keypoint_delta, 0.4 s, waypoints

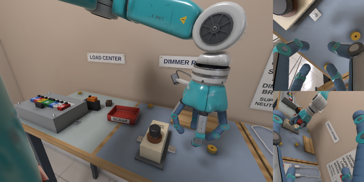R 400 -13 -50, -64 7 76, 76 -4 64, 126, tips 0 -73 123, 72 0 123, 0 72 123, -72 0 123. L 136 194 222, 0 100 1, 37 -1 93, 44, tips 0 28 123, 28 0 123, 0 -29 123, -28 0 123. Base. Head 48 22. Camera 1153, 0 37 93, 100 0 0

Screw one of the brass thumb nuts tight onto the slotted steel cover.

R500500500500500500500500500 L558520434502500501499499492t500500500i500500500m500500500r499500500 B500500500
